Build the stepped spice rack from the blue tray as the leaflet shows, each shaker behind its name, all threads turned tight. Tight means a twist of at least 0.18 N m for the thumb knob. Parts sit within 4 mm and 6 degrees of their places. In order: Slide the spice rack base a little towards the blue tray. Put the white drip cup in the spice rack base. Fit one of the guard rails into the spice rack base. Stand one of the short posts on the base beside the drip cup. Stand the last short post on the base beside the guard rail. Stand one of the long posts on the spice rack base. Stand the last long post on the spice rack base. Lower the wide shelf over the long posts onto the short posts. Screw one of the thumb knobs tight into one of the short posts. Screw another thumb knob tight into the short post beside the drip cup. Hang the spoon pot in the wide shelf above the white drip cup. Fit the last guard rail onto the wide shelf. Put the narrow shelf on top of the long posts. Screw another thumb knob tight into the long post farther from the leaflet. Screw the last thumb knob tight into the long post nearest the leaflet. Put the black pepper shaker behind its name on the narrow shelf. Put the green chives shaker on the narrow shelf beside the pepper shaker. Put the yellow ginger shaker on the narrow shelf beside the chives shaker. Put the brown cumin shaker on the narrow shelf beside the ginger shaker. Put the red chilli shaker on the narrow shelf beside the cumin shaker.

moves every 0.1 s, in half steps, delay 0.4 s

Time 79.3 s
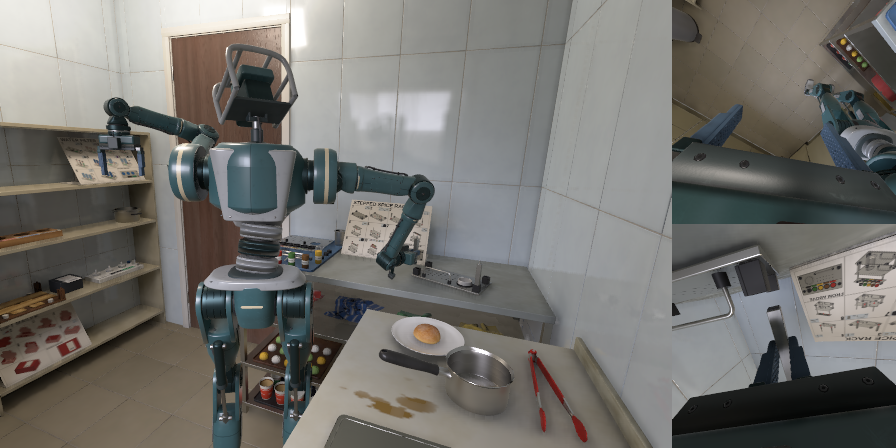C513 R591599585570501572428499570015e572528529 L319523533500600500600500508110e371489582

hold
R502504500
R500508500
R500512500
R500514500500500498500
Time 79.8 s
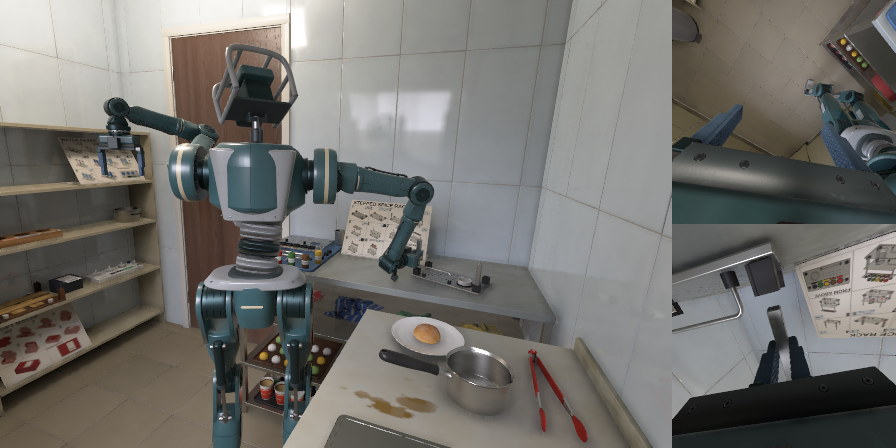C513 R592599584570500571429498570015e572528529 L319523533499600500600500508110e371489582

R500516500
R500514500
R500510500
R500506500
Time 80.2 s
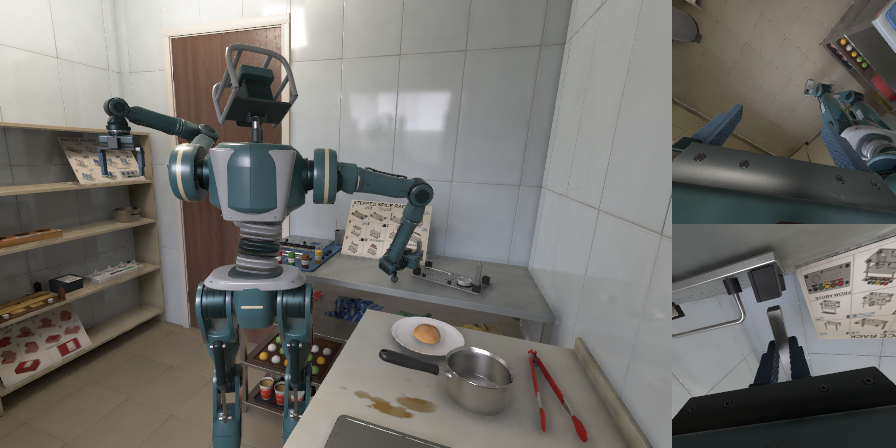C513 R592602584570499571429499570015e572530530 L319523533500600500600500508110e371489582

hold
hold
R502508500
R502514500
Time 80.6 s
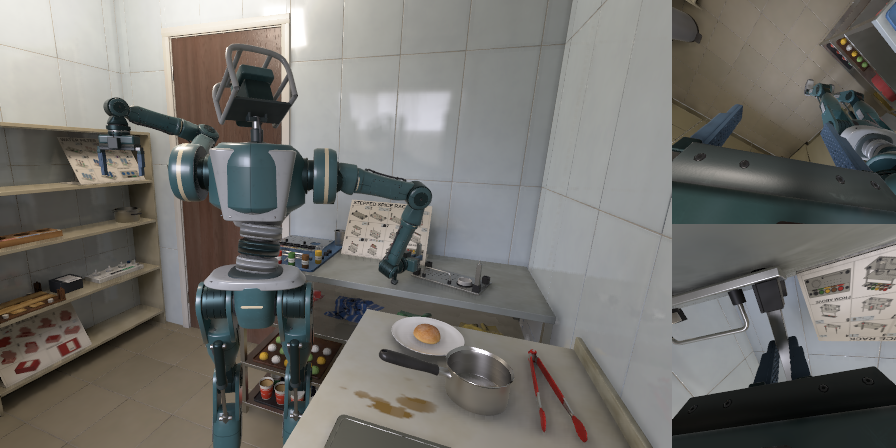C513 R592603584570499571429499570015e571532531 L319523533500600500600500508110e371489582

R502522502
R502530502
R502524500e494518515
R502520500
R502514500
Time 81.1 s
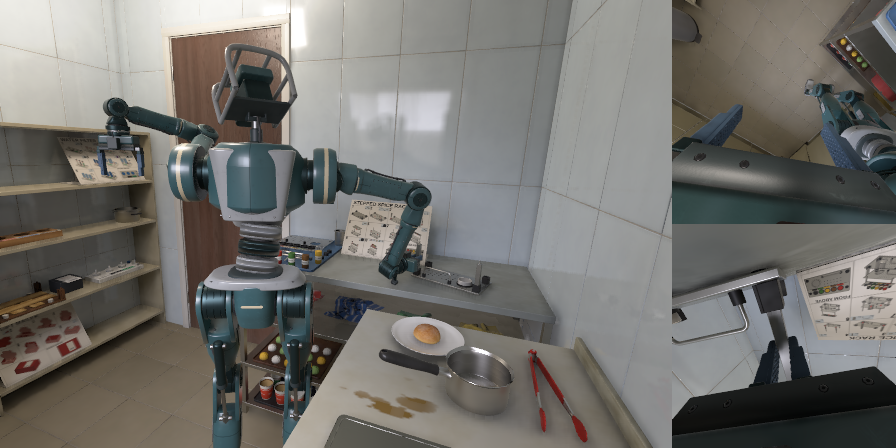C513 R592605584570498572428498570015e571534532 L319523532500600500600500508110e371489582

R502510500
hold
hold
hold
